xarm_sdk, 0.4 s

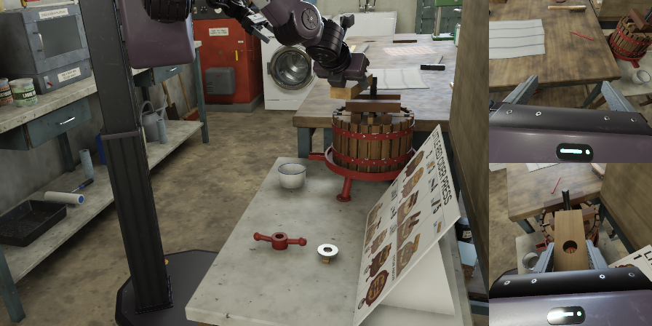R 479 -365 355, 56 56 -61, 71 -71 0, 50. L 483 370 378, 63 -53 -57, -64 -77 0, 110. Base. Camera 26 -1342 624, 16 90 -40, 98 -21 -7
right.set_servo_cartesian([478.7, -365.1, 355.4, -179.6, -52.6, 44.7])
right.set_gripper_position(385)
left.set_servo_cartesian([482.6, 370.4, 378.3, -179.8, -54.9, -40.2])
left.set_gripper_position(850)
base.move(0.0, 0.0, 0.0)

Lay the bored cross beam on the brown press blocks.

right.set_servo_cartesian([541.8, -296.7, 378.8, -179.9, -52.7, 59.5])
right.set_gripper_position(289)
left.set_servo_cartesian([482.9, 370.5, 378.1, -179.9, -54.9, -40.2])
base.move(0.0, -0.1, 0.0)
